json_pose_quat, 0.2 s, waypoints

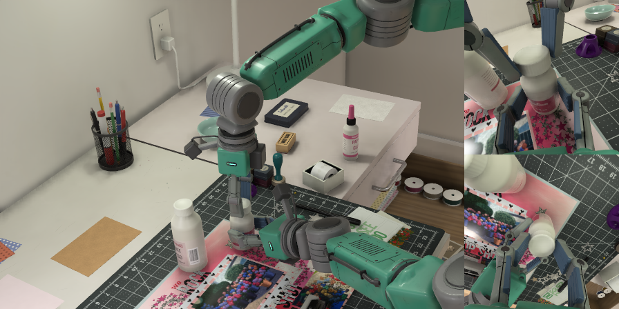R 661 -40 97, 1 1 -100, -27 -96 -1, 36. L 657 -34 43, 68 -65 -34, -69 -72 0, 43. Camera 590 982 851, 7 -84 -53, -100 -3 -7
{"right": {"position": [0.661, -0.040, 0.097], "rotation": [0.005, -0.991, 0.136, -0.006], "gripper": 0.036}, "left": {"position": [0.657, -0.034, 0.043], "rotation": [0.215, 0.759, -0.307, 0.532], "gripper": 0.043}}

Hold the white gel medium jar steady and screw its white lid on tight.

{"right": {"position": [0.661, -0.039, 0.095], "rotation": [0.009, -0.931, 0.366, -0.003], "gripper": 0.027}, "left": {"position": [0.657, -0.035, 0.042], "rotation": [0.215, 0.759, -0.307, 0.533], "gripper": 0.034}}
